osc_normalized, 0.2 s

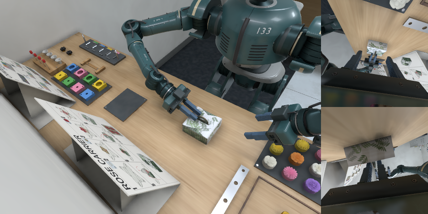R 402 -12 59, -1 93 -36, -100 0 1, 17. L 384 185 129, 1 -70 -71, 100 1 0, 70. Base. Camera 806 226 659, -45 -47 -76, -64 76 -9

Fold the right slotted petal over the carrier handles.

[0.000, 0.000, 0.000, 0.000, 0.000, 0.000, 0.70, 0.000, 0.000, 0.000, 0.000, 0.000, 0.000, -0.28, 0.000, 0.000, 0.000]
